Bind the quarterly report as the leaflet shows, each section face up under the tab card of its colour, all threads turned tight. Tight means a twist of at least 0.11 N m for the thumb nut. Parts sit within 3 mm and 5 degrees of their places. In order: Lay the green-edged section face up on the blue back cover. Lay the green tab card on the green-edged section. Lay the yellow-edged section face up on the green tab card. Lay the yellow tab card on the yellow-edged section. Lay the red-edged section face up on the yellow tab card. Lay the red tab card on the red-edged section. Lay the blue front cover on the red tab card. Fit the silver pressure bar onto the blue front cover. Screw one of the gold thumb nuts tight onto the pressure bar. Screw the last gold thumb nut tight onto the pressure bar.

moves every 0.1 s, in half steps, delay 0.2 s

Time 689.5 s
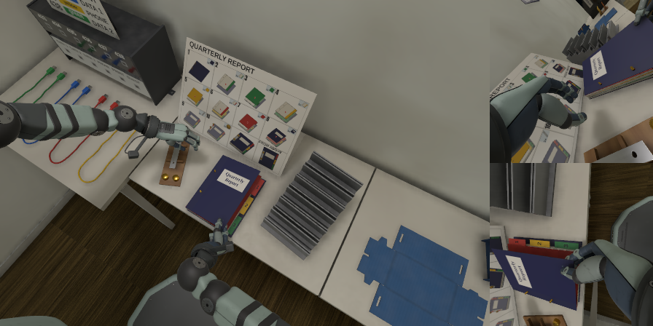C566 R477700291499529596530591472000t513534604i520544606m506543605r492536547e524643216 L452690349531595500405531499030t512482604i520439605m505439605r491466555e384602313

R501498496t500504498i499498499m500498499e484518480
Rt500499500i500501500m500501500e494506494
L498496499
Ri500501500m500501500 L498496499499500502500
Rt500499500i500501500m500501500 L496496499
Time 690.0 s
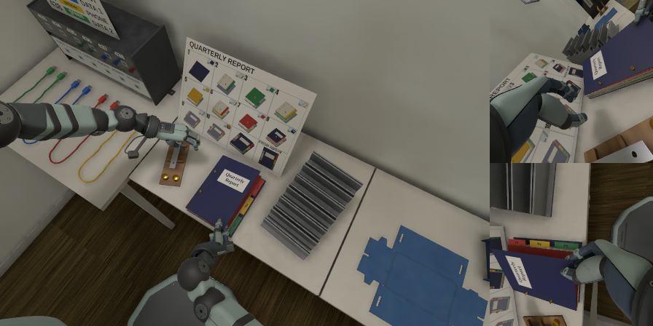C566 R477700291499529596530591472000t513533604i520545606m506544605r492536547e519648209 L452690349531595500405531499033t512484604i520437605m505438605r491466555e384603313

R499498496t500497500i500503500m500503500 L497496497501502503500
R500498487t500492500i500508500m500508500r500499502 L496494499501502503500
R501498477t499492500i500508499m500509500r500498505 L496494499501502504500
R500496468501498498500t499495500r500498506 L494494498
R500492464500494494500i500502500m499503500r500498505 L494494500501500504500
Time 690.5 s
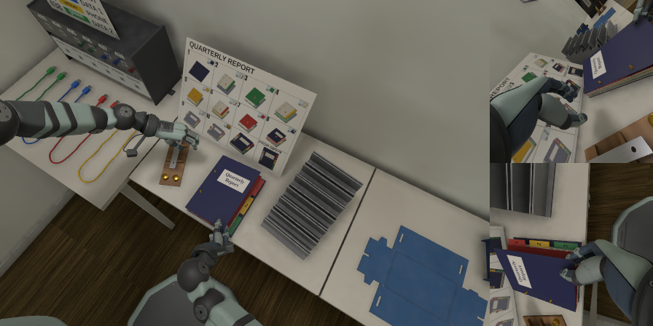C566 R477700290499529596530591472007t513530604i520549606m506548605r492536547e520648209 L451689350529596500404529500034t512484604i520437605m505438605r491466555e384601313

R501490471501488484500r500499504 L491492501500502506500
R501488484501478473500 L491492501500502506500
R502486494501472466500t500499500 L491494501501502504500
R502486501500468462500 L491492501501502504500
R503488503499466460500 L489492501500502506500
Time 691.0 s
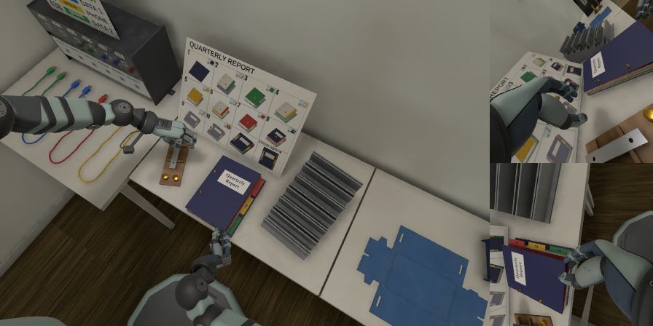C566 R477698283493530595544587476018t512524604i520555606m505555605r492533554e525642215 L448688350524597499403524501034t512484604i520437605m505438605r491466555e384598314

R505488504501466460500 L489492501502502507500
R505488504502464458500 L492492499503502505500
R506488506500464458500 L492492499501502504500
R505488510499466460500r500500501 L491492501500502506500
R505490510501466460500 L491492501500502506500
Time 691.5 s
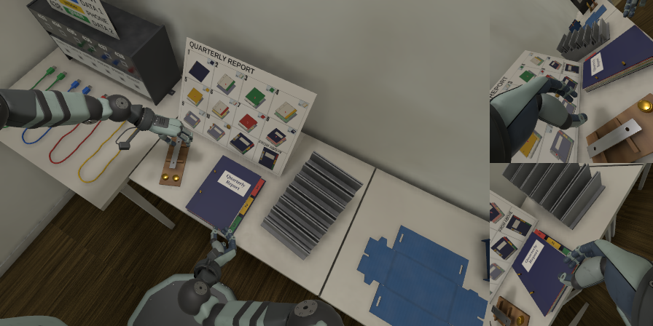C566 R478695285474535590577563497019t512524604i520555606m505555605r492533555e523630235 L445686351519598500402519503034t512484604i520437605m505438605r491466555e384595314

R506490513501466460500 L491492501500502506500
R508490515499466460500 L489492501500502506500
R508492513500466458500 L490492499500502506500
R508492515501466460500 L492492499501502504500
R507490517501466460500 L491492501503502505500
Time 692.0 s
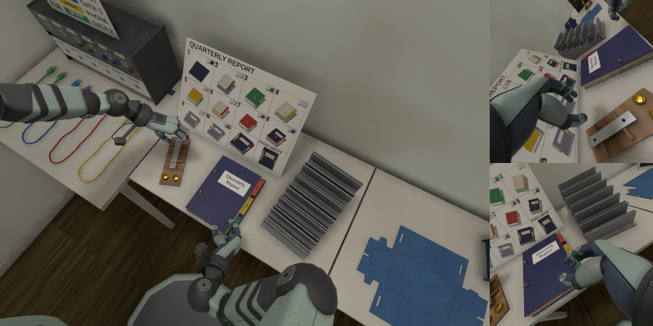C566 R480693289462548579592529527019t512524604i520555606m505555605r492533556e519618247 L442685352514599499401514505034t512484604i520437605m505438605r491466555e385591315

R508490515501466460500e487470519 L491494501502502507500
R505492516499466460500 L491492501500502506500
R505494516499466460500 L491492501500502506500
R507492517501466460500 L492492499500502506500
R506492519501464460500 L492492499501502504500
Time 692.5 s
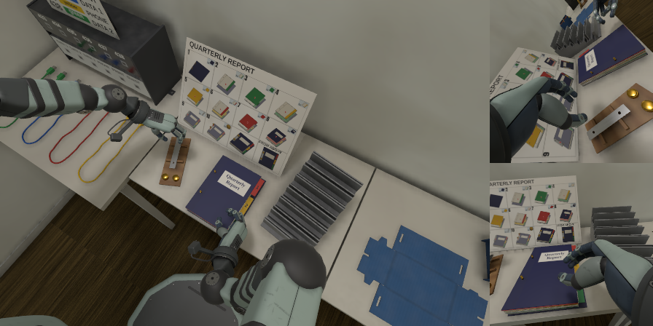C566 R481692294459563566582494557019t512524604i520555606m505555605r492533556e513608254 L440683353508600499401508507034t512484604i520437605m505438605r491466555e385588315

R506494519501464460500 L492494499501502504500
R506494519501466460500e485474512 L494494500501502504500
R508494520501466460500 L494494500501502504500
R508496520502466458500e489478509 L494494498501502504500
R506496519500466458500e501482503 L496494499
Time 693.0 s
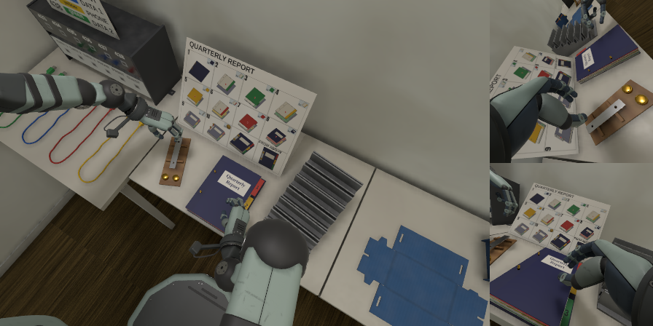C566 R483691299466578553551467580019t512524604i520555606m505555605r492533556e506600259 L437682354504600499400504509034t512484604i520437605m505438605r491466555e386586315

R508494520501466460500e508482501 L498494499501500503500
R508496520501466460500e509488499 L498496499501500503500
R506496519500468462500e516486497 L499496497
R506496515500474468500e511488498
R505498510501482477500e510496497
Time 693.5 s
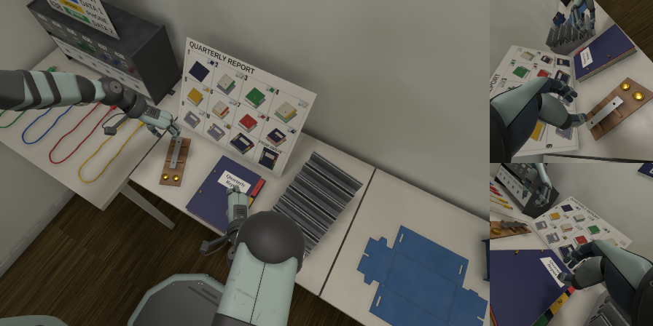C566 R486691306483588545506455589019t512524604i520555606m505555605r492533556e505595260 L436681355501600500400501510034t512484604i520437605m505438605r491466555e386585315

R501498504499490489500e510498497
hold
R501498496500500500500
hold
hold
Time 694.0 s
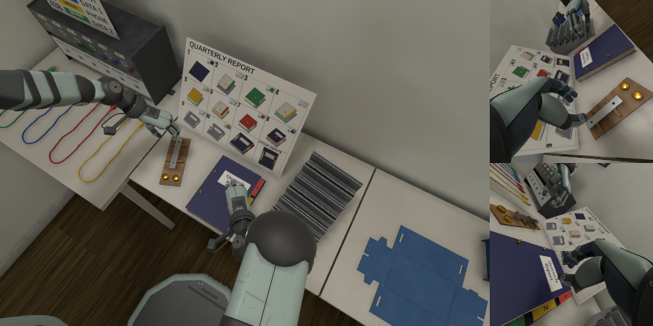C566 R487691309492590543484456589019t512524604i520555606m505555605r492533556e507593260 L436681355501600500400501510034t512484604i520437605m505438605r491466555e386585315

L499498497
R501504498e503508499 L499502497e498510499
R501516498e503520499 L499516496e498524499
R501532496e500536500 L501532496e502538501
R501542496e500546500 L501542498e504548499
R501542498e503546499 L503542499e506550502
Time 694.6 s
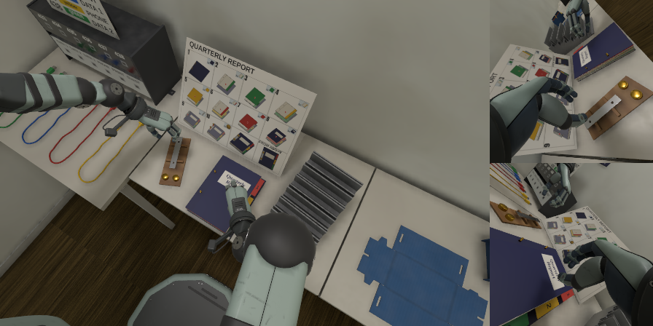C566 R487694308492590543484456589019t512524604i520555606m505555605r492533556e507595260 L435684355501600500400501510034t512484604i520437605m505438605r491466555e386587315

R501536498e502540501 L501536496e502542501
R501522498e500526500 L499520496e500530500
L499504496e497514501
R499498496
hold
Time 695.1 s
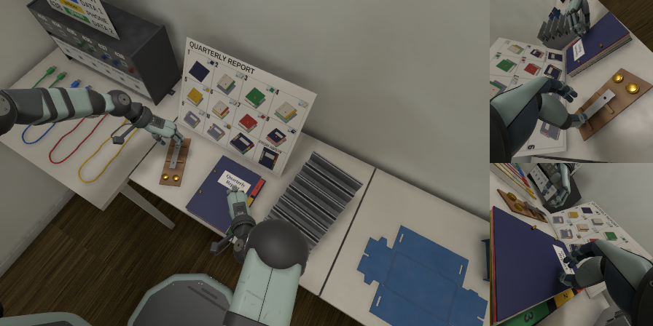C566 R487703309492590543484456589019t512524604i520555606m505555605r492533556e507605260 L435694355501600500400501510034t512484604i520437605m505438605r491466555e386597315

hold
L501500498
R501502498
R501508498
R501512496
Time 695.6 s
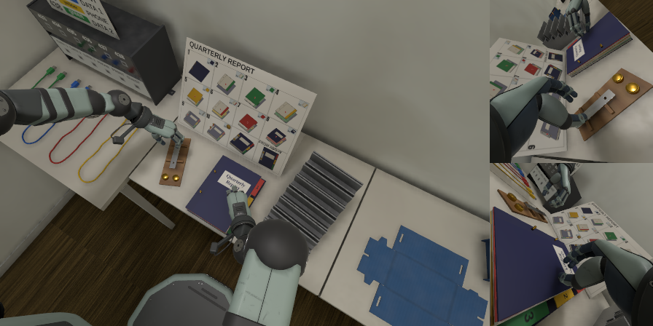C566 R487703309492590543484456589019t512524604i520555606m505555605r492533556e507605260 L435694355500600500400501510034t512484604i520437605m505438605r491466555e385597315

R501510496
R501512498t500498501
R501514498t500496502
R501514498t500493503
R501516498t499490503
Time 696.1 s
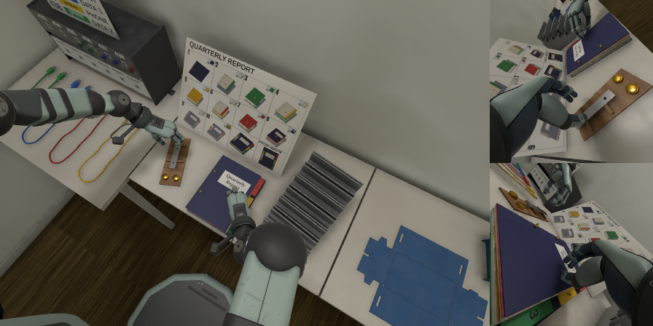C566 R487705309492590543484456588012t513530603i520555606m505555605r492533556e507607260 L435693355501600500400501510034t512484604i520437605m505438605r491466555e385597315

R501516498t499487503
R499516496t498483504
R499516496t498480504
Rt498477505
Rt498475505
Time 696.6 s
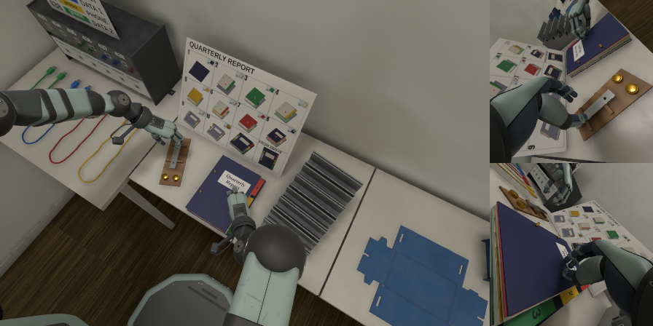C566 R487706309492590544485455588007t513535601i520555606m505555605r492533556e507609259 L435694355501600500400501510034t512484604i520437605m505438605r491466555e385598315

Rt498473505
Rt498471504
R502518494t498469504
R502520494t498467503
Rt498466503
Rt498464502 L503500499t500498500i500502500m500501500
Rt498463502 L503510499499502502500t501496500m500502500
Rt498462501 L504520501t501487498i500506499m500506499r500500499
Rt498461501 L506534502502504501500t500499500i500501500m500501500r500500501
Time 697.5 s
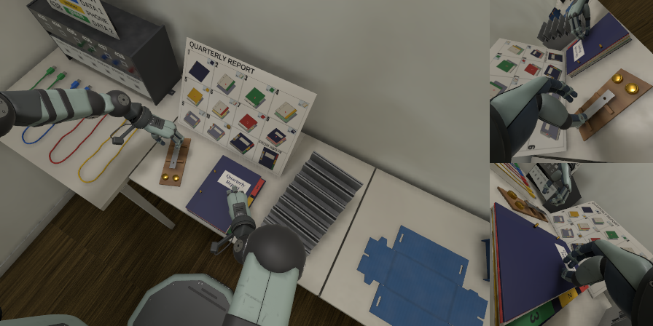C566 R487705309491589544485455588010t514532602i520555606m505555605r492533556e507609259 L435694354501600500400501510033t512484604i520438605m505438605r491466555e385598315

R501524490t497460501 L508544503502504501500r500500501
L506544500
R502522488 L504538499500502500500
L501528498
R502524488 L501518498
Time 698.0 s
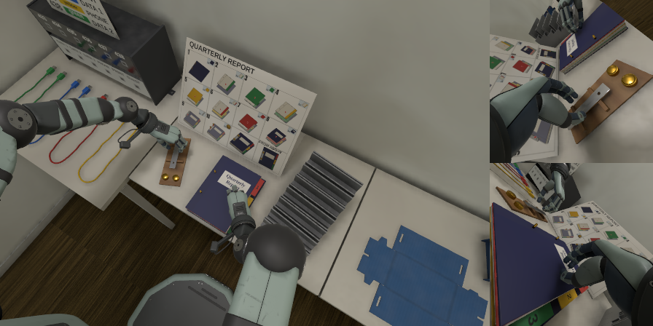C566 R487705310491589544485455588013t514530603i520555606m505555605r492533556e507609259 L436703355500600500401500513028t512480604i520440605m505440605r491466556e389608315

R502524488
R502522488t497463500 L503500499
hold
Rt497464500
hold
